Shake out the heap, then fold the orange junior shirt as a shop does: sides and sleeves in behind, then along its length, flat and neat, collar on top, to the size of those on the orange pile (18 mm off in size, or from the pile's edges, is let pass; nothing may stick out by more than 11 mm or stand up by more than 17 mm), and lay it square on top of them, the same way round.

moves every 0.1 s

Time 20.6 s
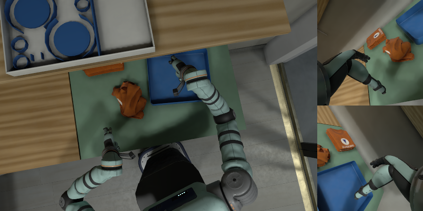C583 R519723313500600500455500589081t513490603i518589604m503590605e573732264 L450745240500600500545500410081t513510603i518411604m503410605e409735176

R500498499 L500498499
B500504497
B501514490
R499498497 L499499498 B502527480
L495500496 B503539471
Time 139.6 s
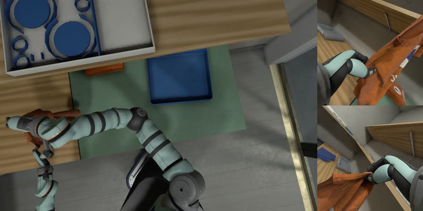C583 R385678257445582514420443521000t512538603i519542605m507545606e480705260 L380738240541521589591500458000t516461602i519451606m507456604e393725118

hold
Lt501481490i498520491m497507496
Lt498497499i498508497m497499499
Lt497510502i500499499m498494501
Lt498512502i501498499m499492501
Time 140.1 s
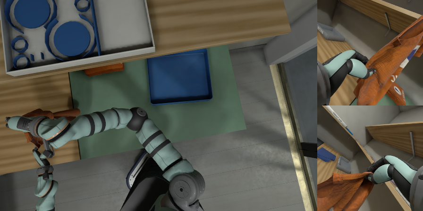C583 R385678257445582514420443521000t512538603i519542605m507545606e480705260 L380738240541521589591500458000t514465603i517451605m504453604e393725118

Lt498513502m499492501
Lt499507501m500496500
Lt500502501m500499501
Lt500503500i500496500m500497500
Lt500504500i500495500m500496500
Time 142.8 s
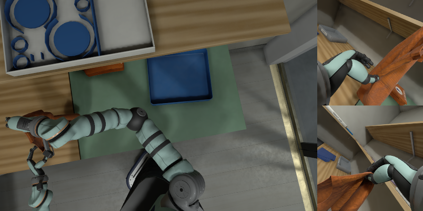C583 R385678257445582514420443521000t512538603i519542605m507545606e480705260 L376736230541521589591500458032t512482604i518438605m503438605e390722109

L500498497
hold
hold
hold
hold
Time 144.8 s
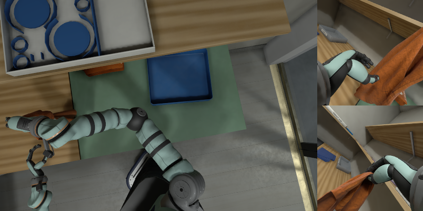C583 R385678257445582514420443521000t512538603i519542605m507545606e480705260 L375735230541521589591500458032t512482604i518438605m503438605e390722109

hold
hold
hold
hold
hold
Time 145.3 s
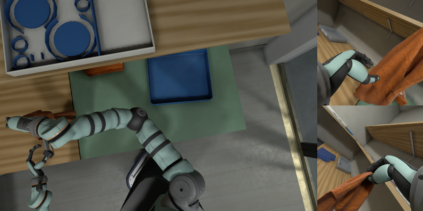C583 R385678257445582514420443521000t512538603i519542605m507545606e480705260 L375735230541521589591500458032t512482604i518438605m503438605e390722109

hold
hold
hold
hold
hold
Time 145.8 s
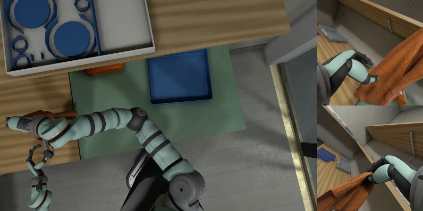C583 R385678257445582514420443521000t512538603i519542605m507545606e480705260 L375735230541521589591500458032t512482604i518438605m503438605e390722109

hold
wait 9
L504499497501499500500
L507499495501497500500t501501500
L511498493501494500500e507513494
L514498491501493500500m500499500e511519493
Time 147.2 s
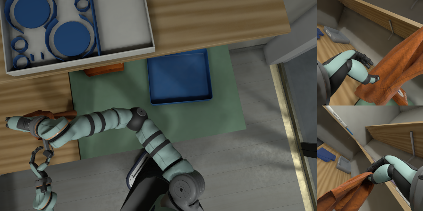C583 R385678257445582514420443521000t512538603i519542605m507545606e480705260 L379735228535520592593500464032t513483604i518438605m503438605e392726107

L517498491502491500500t500501500e518529495
L519498492502490500500i500499500e524535498
R502499500 L518498495502490500500e526534503
L518499498502490500500
L521499502502490499500e531531513
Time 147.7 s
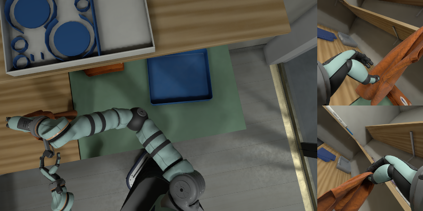C583 R385678257445582514420443521000t512538603i519542605m507545606e480705261 L388735225517517597598500482034t513484604i518437605m503437605e404743106

L522499504502491499500e536531517
L520499505502491500500
L518499505502491500500
L515498507502494500500
L511498509
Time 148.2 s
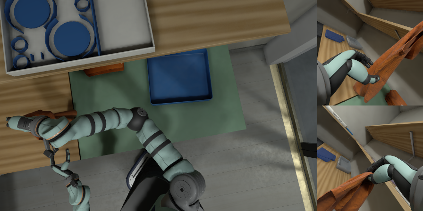C583 R385678258445582514420443521000t512538603i519542605m507545606e480705260 L396735228503514599600500497034t513484604i518437605m503437605e422756115

L506500513
L502501516
L499501517
L498501516e496494515
L498500513
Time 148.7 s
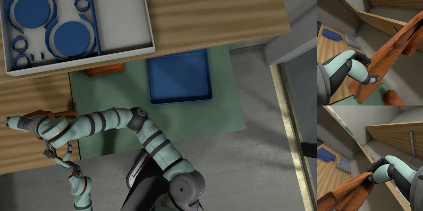C583 R385678258445582514420443521000t512538603i519542605m507545606e480705260 L396737238504513599600500496034t513484604i518437605m503437605e423754123

L498499508
L499499503
hold
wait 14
Lt500499500
L500498498t500492499i500505500m500503500
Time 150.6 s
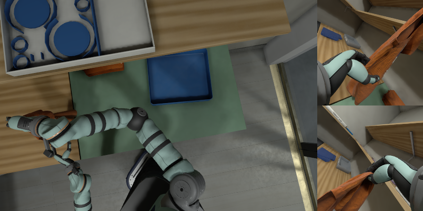C583 R385678258445582514420443521000t512538603i519542605m507545606e480705261 L396737239504514599600500496034t513484604i518437605m503437605e423754125

Lt500498500i500501500m500502500
Lt500494499i500503500m500502500
L501499499t501485496i500510498m500506498
Lt500498500i500502500m500501500
Lt501492498i500506499m500504499
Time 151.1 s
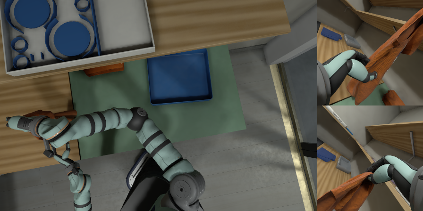C583 R385678258445582514420443521000t512538603i519542605m507545606e480705261 L396737239504514599600500496015t513471602i518445604m503442604e423754125

Lt500506502i500497501m500499501
Lt500495499i500504499m500502500
L501498498t499505502i500499501m500500501
Lt500499500i500501500m500501500
Lt501488496i500508498m500505499
Lt500501500i500500501m500501500
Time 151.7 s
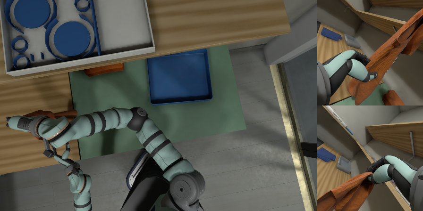C583 R385678258445582514420443521000t512538603i519542605m507545606e480705261 L396737239504513599600500496013t513471603i518447604m503444605e423754125

Lt501492498i500506499m500504499
Lt499507503i500497502m500500501
Lt500502501i500501500
Lt501491497i499508497m500504499
Lt500502501i500501500m500501500
Lt500494498i500504499m500503499
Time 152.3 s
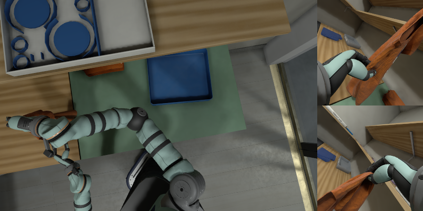C583 R385678258445582514420443521000t512538603i519542605m507545606e480705261 L396737239504514599600500496003t514466602i517453604m503448604e423754125

Lt502484493i500510496m500506498
Lt504471483i499520490m501511495
Lt504474485
Lt504475485
Li498520490m500507497
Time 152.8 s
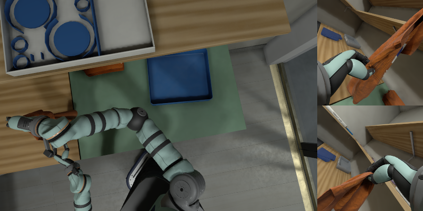C583 R385678258445582514420443521000t512538603i519542605m507545606e480705261 L396737239504514599600500496000t513462601i518453604m504453603e423754125

L501498498
Lt504475485
Li498521490m500508497
L500499499i497521489
Lt505474484
Lt505473484m500508496
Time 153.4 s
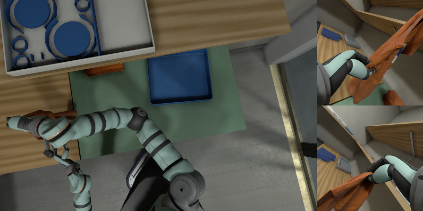C583 R385678258445582514420443521000t512538603i519542605m507545606e480705261 L396737239504514599600500496000t512462601i518454604m504454603e423754125

hold
Lm500509496
Li497522489
hold
L501498498499500500500t505473483i497522488
L500497496498499501500t505472483i497522488m501509496
R500498499 L498495492496499501500
L497493488492498501500
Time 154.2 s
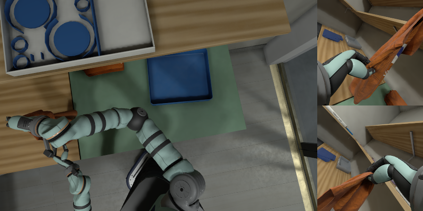C583 R385678258445582514420443521000t512538603i519542605m507545606e480705260 L395736237503517598600501497000t512462602i518455605m503455604e422753124

R499499499500499500500 L496492486490498502500t505471482
R498500500 L495490484488498502500i497523487m502509495e487493497
R498501501 L494488482486497502500e487492498
R498501501 L494488482486497502500
R497502502 L494487483486497503500
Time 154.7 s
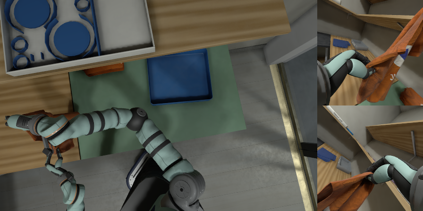C583 R383679259445582514420443520000t512538603i519542605m507545606e480705260 L392732228497540592600504501000t513462602i519455605m505454604e416750123

R497502502500499499500 L495487484486497503500m499510495
R497502502 L495487485486497503500
R496503502 L494485485486497504500e494492509
R495504503501499499500 L494485484486497505500e494491509
R493505503 L495484484487497506500e496492511
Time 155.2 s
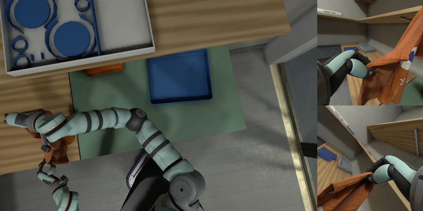C583 R381682261446583513419444518000t512538603i519542605m507545606e479705260 L388726219488562577599513505000t513462602i519455605m504454604e414747127

R493506503500499499500 L495484485487497506500e496492512
R493507504500499499500 L495484486486497505500e491488512
R492507505501499499500 L495483487486496505500e489485511
R492507505 L495482489487496506500
R492507505501499499500 L495482491487497506500
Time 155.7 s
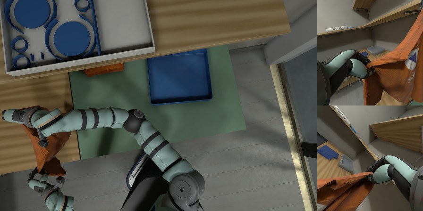C583 R376686263448584513418446517000t512538603i519542605m507545606e478705258 L384719212478577560597524506000t513462602i518455605m504454604e411741133

R493507506501499499500 L495483494487498506500
R493506506501499499500 L495483496487498506500
R492507506501499499500 L495483496487498506500
R492507506501498499500 L495483497487499506500
R493506506502498499500 L495483498487499507500
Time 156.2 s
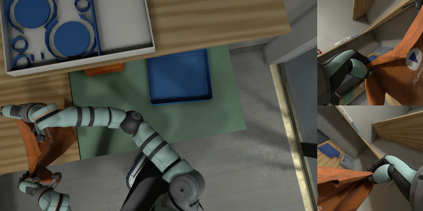C583 R371691268449585513416448513000t512538603i519542605m507545606e476704257 L380709209466587536593537501000t513462602i518454605m504454604e411735143

R493506506502498499500 L496482498487499507500
R492506507501498499500 L496482498487499507500
R492506507501498499500 L496483498487499507500
R493506506 L497484499488499506500
R494504505502499500500 L498486499490500505500
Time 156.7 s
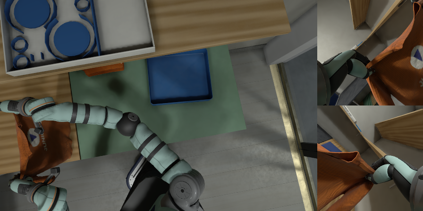C583 R366696272451586514414449509000t512538603i519542605m507545606e473701255 L377701208454588513588547492000t513462602i518454605m504454604e409727149

R496503504 L499489499493500504500
R498502502501499499500 L500492498496500503500
L501495499498500501500
R501498498500500500500
hold
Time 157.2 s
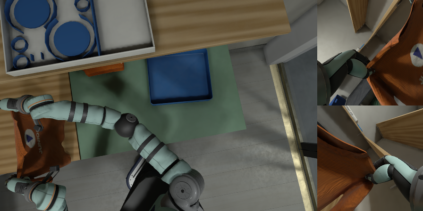C583 R364698274451586514414450507000t512538603i519542605m507545606e472700254 L376698208450587506586550488000t513462602i518454605m504454604e409724151

R501498499
hold
hold
hold
hold
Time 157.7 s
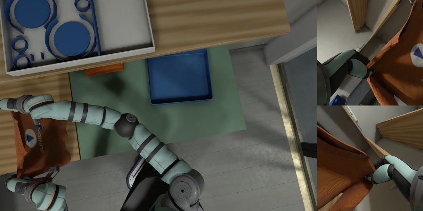C583 R364697274451586514414450507000t512538603i519542605m507545606e472700254 L376698208450587506586550488000t513462602i518454605m504454604e409724151

hold
hold
hold
hold
hold
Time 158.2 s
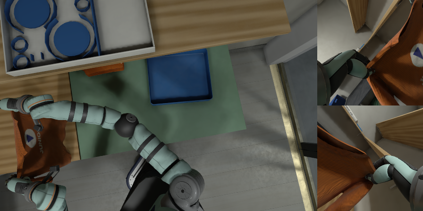C583 R364697274451586514414450507000t512538603i519542605m507545606e472700254 L376698208450587506586550488000t513462602i518454605m504454604e409724151

hold
hold
hold
hold
hold
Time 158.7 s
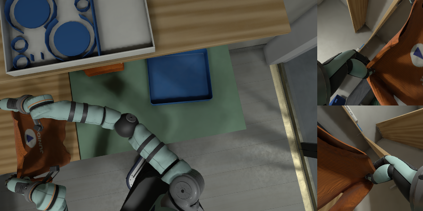C583 R364697274451586514414450507000t512538603i519542605m507545606e472700254 L376698208450587506586550488000t513462602i518454605m504454604e409724151

hold
hold
hold
hold
hold
